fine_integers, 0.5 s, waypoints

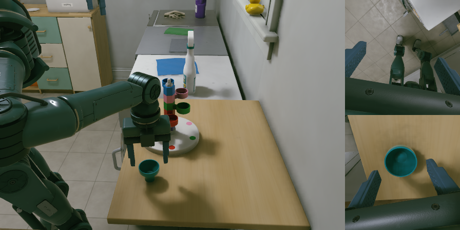R 262 -461 76, 1 -1 -100, 86 -51 1, 74. L 446 185 311, 0 0 -100, 0 -100 0, 110. Base. Camera -20 -937 573, 50 67 -55, 80 -60 0
26177,-46119,7572,27221,15520,53,7377,44645,18502,31124,31411,14,10,11000,0,0,0

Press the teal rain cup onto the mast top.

26414,-45532,5662,27223,15519,54,7377,44650,18498,31118,31412,12,7,11000,5,-16,-1
